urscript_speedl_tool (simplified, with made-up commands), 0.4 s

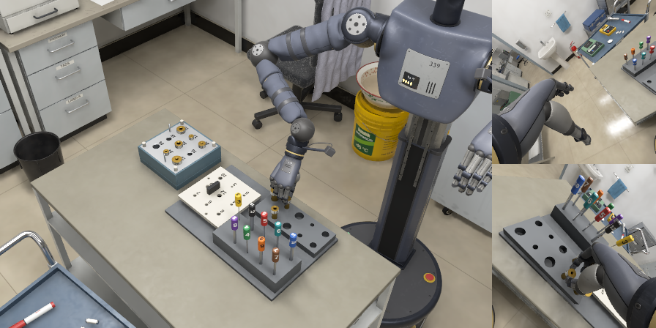R 130 1216 1130, 0 100 0, -50 0 -87, 6, tips 15 31 124, 16 62 126, 6 44 71, -10 40 63, -21 39 57. L 492 803 825, 0 100 0, 75 0 67, 96, tips 15 12 123, 21 -106 124, 4 -106 125, -13 -107 122, -28 -104 102. Base. Camera 2143, 0 69 73, 100 0 0

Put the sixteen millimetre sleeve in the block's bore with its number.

right: speedl(in_tool([0.000, 0.000, -0.030, 0.00, 0.00, 0.00]), a=5)
right: rq_move(255)
right: set_thumb([0.000, 0.000, 0.000])
right: set_index([-0.002, -0.002, -0.001])
right: set_middle([0.000, 0.000, -0.007])
right: set_ring([0.000, 0.000, -0.009])
right: set_little([-0.001, 0.000, -0.004])
left: speedl(in_tool([0.000, 0.000, 0.000, 0.00, 0.00, 0.00]), a=5)
left: rq_move(0)
left: set_thumb([0.000, 0.000, 0.000])
left: set_index([0.000, 0.000, 0.000])
left: set_middle([0.000, 0.000, 0.000])
left: set_ring([0.000, 0.000, 0.000])
left: set_little([0.000, 0.000, 0.000])
set_base([0.000, 0.000, 0.000])
